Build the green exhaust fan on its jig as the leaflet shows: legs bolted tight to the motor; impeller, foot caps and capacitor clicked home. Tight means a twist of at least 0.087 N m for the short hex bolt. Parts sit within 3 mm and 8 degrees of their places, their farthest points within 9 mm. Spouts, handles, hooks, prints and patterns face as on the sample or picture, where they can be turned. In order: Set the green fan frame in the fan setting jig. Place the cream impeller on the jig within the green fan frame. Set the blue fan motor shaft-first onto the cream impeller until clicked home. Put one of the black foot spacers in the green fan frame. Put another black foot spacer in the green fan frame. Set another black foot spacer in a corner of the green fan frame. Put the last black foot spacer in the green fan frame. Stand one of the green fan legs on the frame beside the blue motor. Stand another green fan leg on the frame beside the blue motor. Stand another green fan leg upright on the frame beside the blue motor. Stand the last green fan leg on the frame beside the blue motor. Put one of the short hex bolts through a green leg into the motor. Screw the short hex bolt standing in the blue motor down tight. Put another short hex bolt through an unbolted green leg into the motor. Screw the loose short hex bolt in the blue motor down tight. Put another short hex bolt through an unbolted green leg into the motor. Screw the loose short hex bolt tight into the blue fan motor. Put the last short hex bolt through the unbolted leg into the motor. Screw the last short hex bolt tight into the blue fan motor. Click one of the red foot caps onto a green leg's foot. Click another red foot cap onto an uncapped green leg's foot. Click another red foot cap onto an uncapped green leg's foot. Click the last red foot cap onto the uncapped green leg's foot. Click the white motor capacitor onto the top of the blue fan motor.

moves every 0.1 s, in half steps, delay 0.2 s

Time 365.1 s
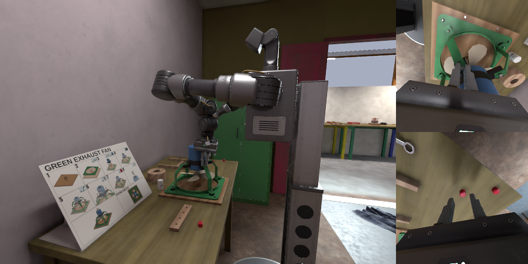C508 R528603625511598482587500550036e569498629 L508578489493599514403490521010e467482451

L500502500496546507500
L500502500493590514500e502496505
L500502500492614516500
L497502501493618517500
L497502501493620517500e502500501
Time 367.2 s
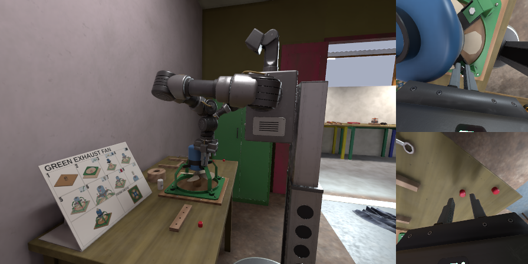C508 R528603625511598481587500550036e569498629 L508578489493599514597510479009e466482451

hold
L500500500500500500495
L500500500500500500495
L500500500500500500495
hold
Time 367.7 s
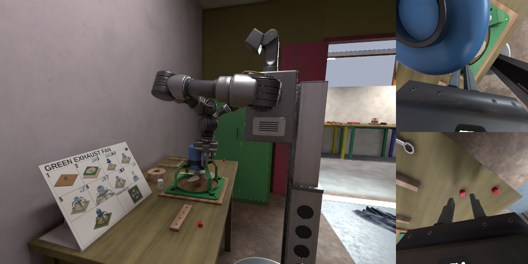C508 R528603625511598481587500550036e569498629 L508578489493599513600507496009e466482451

L500500500499506502500
L500500500498520504500
L500500500498524504500
L498500499498516504500
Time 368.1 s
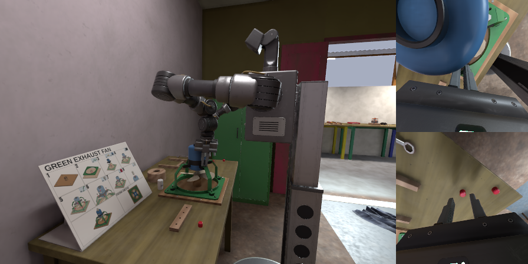C508 R528603625511598482587500550036e569498629 L508578489493599513599508493008e466482451

hold
hold
L500500500501514503500
L500500500500526504500
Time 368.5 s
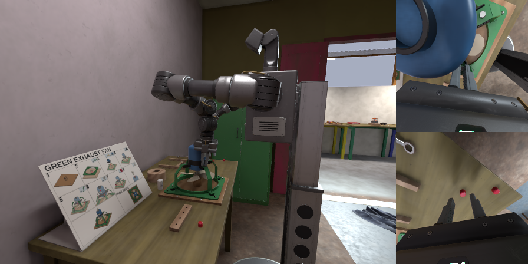C508 R528603625511598482587500550036e569498629 L508578489493599513598509484008e466482451

L500500500498524504500
hold
hold
hold
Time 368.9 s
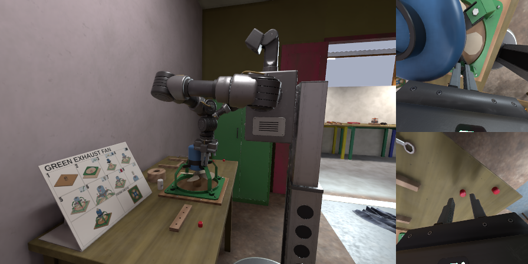C508 R528603625511598482587500550036e569498629 L508578489494599514595510471008e466483450

L498500499500514504500
L498500499499526506500
L498500499497522505500
hold
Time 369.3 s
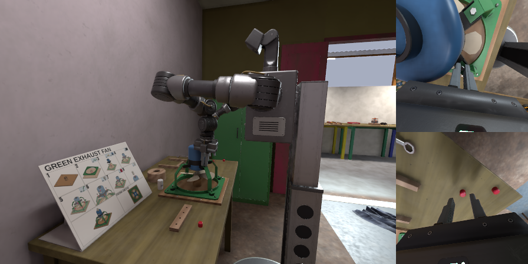C508 R528603625511598482587500550036e569498629 L508578489494599514593511466008e466483451

hold
hold
L498500499501516503500
L498500499500528504500
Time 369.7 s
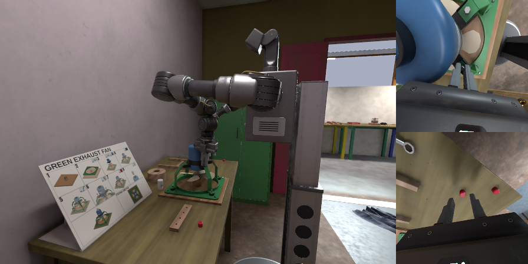C508 R528603625511598481587500550036e569498629 L508578489493599513591511459008e466483451

L498500499500524504500
hold
hold
hold
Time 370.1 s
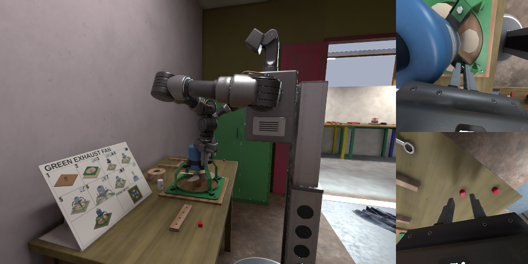C508 R528603625511598482587500550036e569498629 L508578489494599514585513448008e466483450

L498500499499502502510
L498500499499502502509
hold
hold
hold
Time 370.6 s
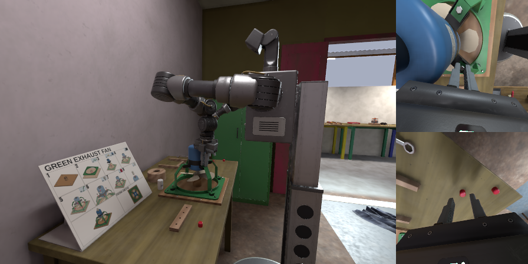C508 R528603625511598481587500550036e569498629 L507578489493599514584513448017e466483450

hold
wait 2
R504514493
R509528487
R511546483
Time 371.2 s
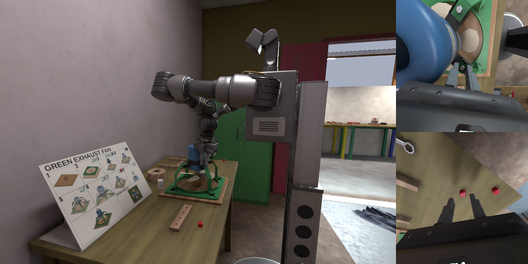C508 R528603625511598482587500550036e569498629 L507578489493599513584513447017e466483451

R508550484
R506542488
R503524495
hold
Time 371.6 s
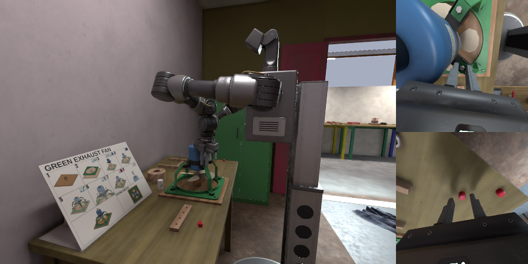C508 R530611622511598481587500550036e568502629 L507578489493599514584513447017e466483451

hold
hold
R500500500500500500464
hold
hold
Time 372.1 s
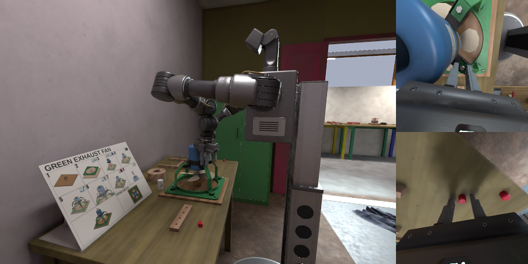C508 R530614621511598482587500550036e568504628 L507578489493599514584513447017e466483451

R501500498
hold
hold
hold
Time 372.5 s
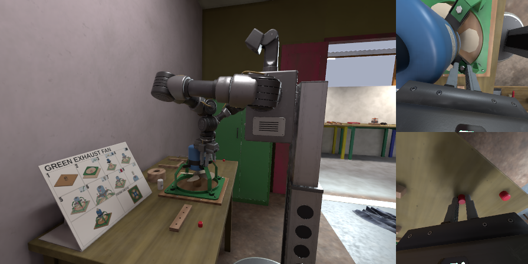C508 R530614621511598482587500550017e568504628 L507578489493599514584513447017e466483451

hold
R500484500 L502484496
R497468496 L502470492500498500500
R486456475 L493468469504496497500
R472454449 L480478442506492492519
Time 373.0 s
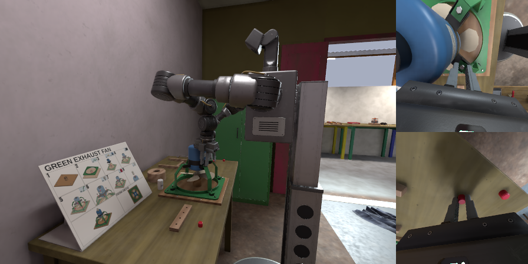C508 R530612621511598482587500550017e568504628 L507576489493599514584513447017e466482451

R456464423e465482489 L465500416508490488500e464512357
R443476405e449492480 L452524401508488488500e470536329
R442488400e440500476 L451538395510488489500e481554310
R443490401498500499500e441506471 L454540397509490491500
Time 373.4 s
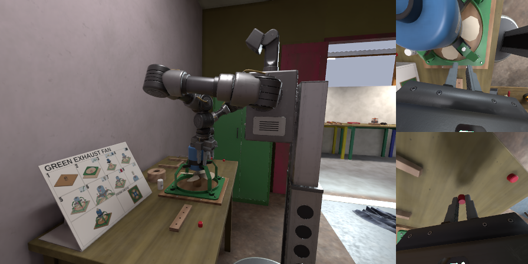C508 R525605613510598482587500550017e566500628 L504573480496599517587511452020e462480435

R446490404e436502467 L463538397507490490500
R447490403 L474540394506488492500
R444490403 L489542391504488493500
R442488400 L502546388501490494500
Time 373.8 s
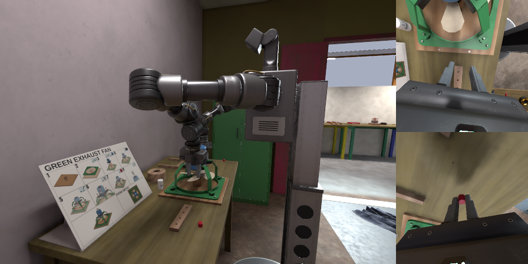C508 R514603593511598481587500550017e554500623 L495580459502597522591508459036e462490396

R442488402 L519546390498490495500
R444490403 L530546394497490496500
R444490403 L538546396496488498500
R442490402 L538548400495490497500
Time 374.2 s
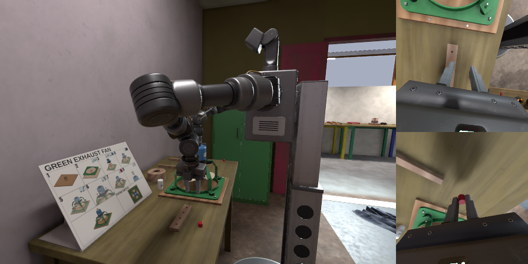C508 R501600572511598481587500550017e540501613 L495591434505597524594503467036e475499366

R442488402e434498427 L527548431495492497500e551512445
R442490402 L512546464496494498500e521512482
R442492404 L503530490
R446498413
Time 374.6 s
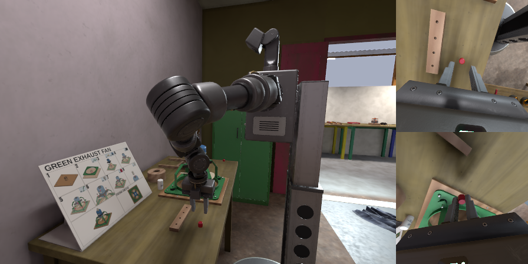C508 R489598552511598481587500550017e526503600 L502600418505598522596501473036e490503348

R466512440
R487526473
R497524496
hold
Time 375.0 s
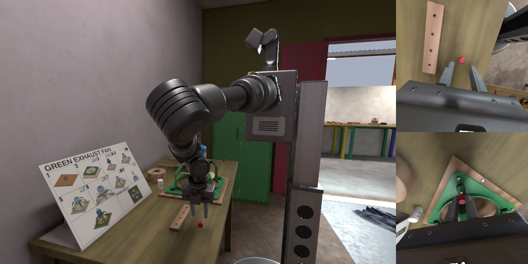C508 R480599537512598481587499550017e516504584 L502603417505598521597500474036e490504348

hold
hold
hold
hold
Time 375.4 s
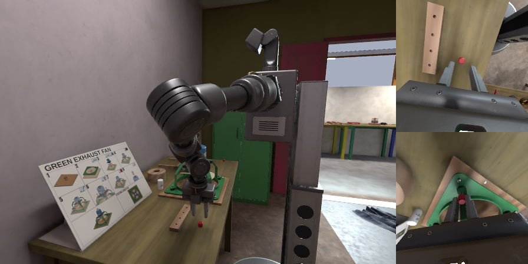C508 R480602537511598481587500550017e516506583 L502603417505598521597501474036e490504348

R502500501
R504500502
R505502503
R504506502
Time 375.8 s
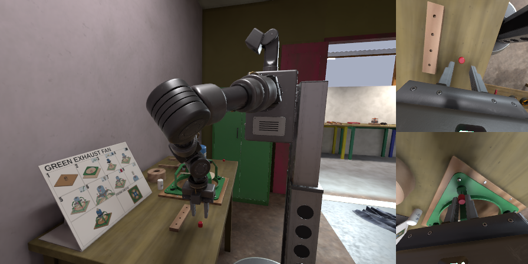C508 R480601537511598481587500550017e516506583 L502603417505598521597501474036e490504348

R502510501
R500512500
R500512500
R500512500
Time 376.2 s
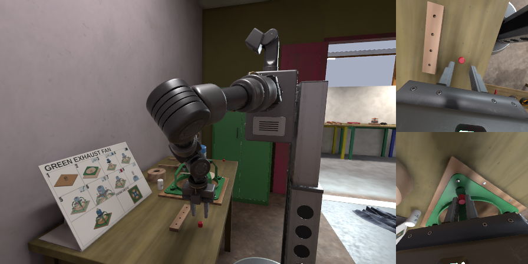C508 R481603537511598481587500550017e516507584 L502603417505598521597501474036e490504348

R501512498
R501512498
R500512500
R500514500
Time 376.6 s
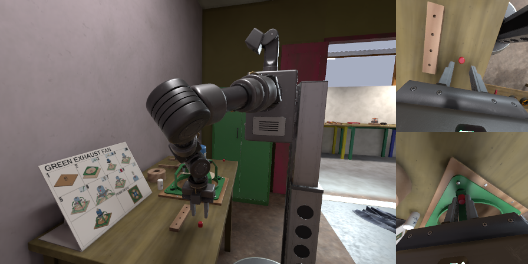C508 R481605537511598481587500550017e516508583 L502603417505598521597501474036e490504348

R500518500
R500524500
R500526500
R500532500
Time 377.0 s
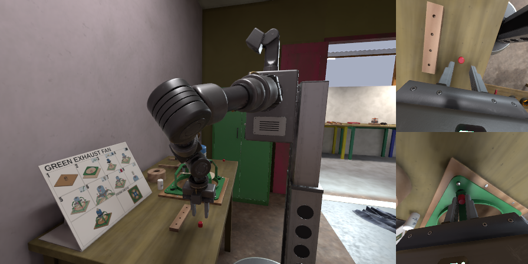C508 R481606537511598481587500550017e516509582 L502603417505598521597501474036e490504348

R500536500
R500542500
R495504502
hold
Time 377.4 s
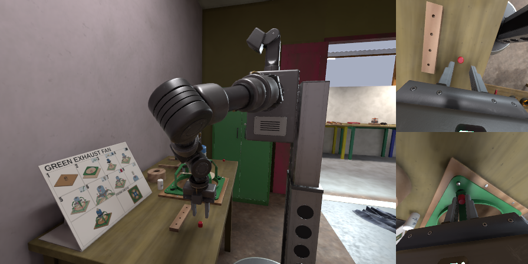C508 R481606537511598481587500550017e516509582 L503603417505598521597501474036e490504348

hold
hold
hold
hold
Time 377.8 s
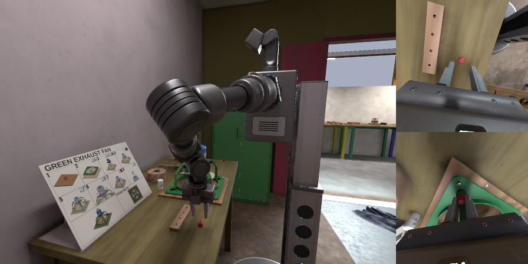C508 R481606537512597481587500550017e516509582 L502603417505598521597501474036e490504348

R497502501
hold
hold
hold
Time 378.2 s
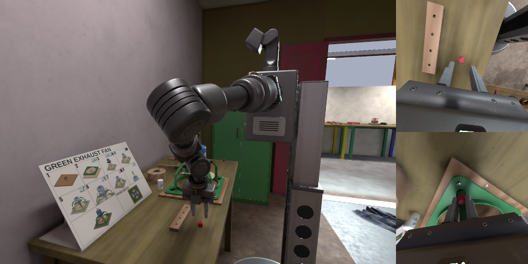C508 R481606537511598481587500550017e516509582 L502603417505598521597501474036e490504348

R497502501500500500510
hold
hold
hold
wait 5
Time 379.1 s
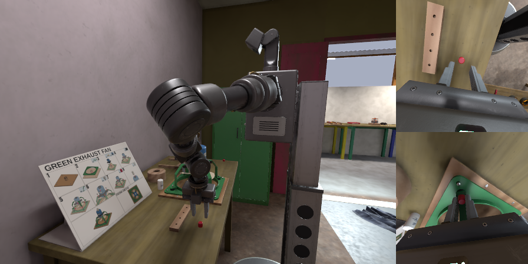C508 R480606537512597481587500550021e516509582 L502603417505598521597501474036e490504348

R502498501
hold
hold
hold
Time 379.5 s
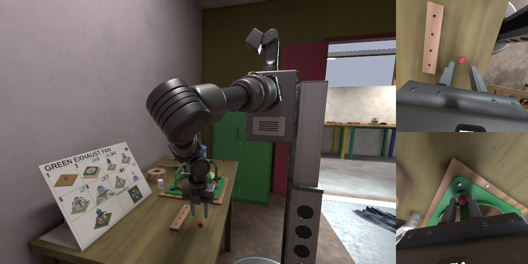C508 R480606537511597481587500550027e516509582 L502603417505598521597501474036e490504348

R498486504
R497470510500502500500
R505456525500512500500
R520454540500524500509
R542468562500534500500
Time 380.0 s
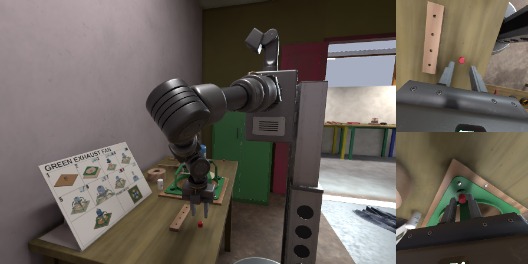C508 R480603538511598481587500550027e516507583 L502603417505598521597501474036e490504348

R562488580500538500500
R574502588498540499500
R574502588498540499500
R572502587500540500500e595500586
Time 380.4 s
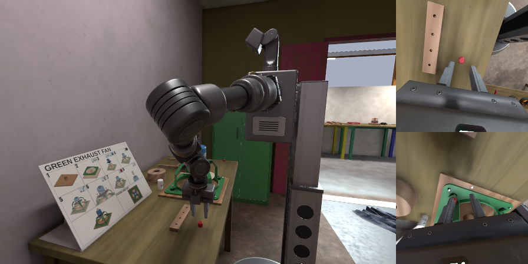C508 R487597549507598479595500531036e526505599 L502603417505598521597501474036e490504348

R572504587501540498500e601494579
R572504587500540500500
R572502587500540500500
R574502588500542500500
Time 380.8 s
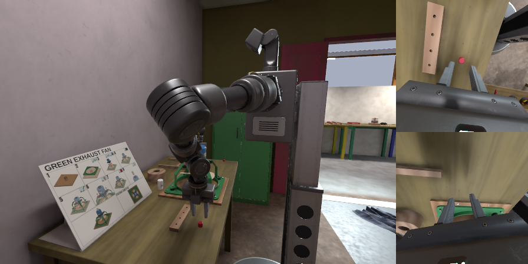C508 R502597567501598478600500503036e545505616 L502603417505598521597500474036e490504348

R573502590500542500500
R573504590498540499500
R571504589498538499500
R572504587501540498500e605484523
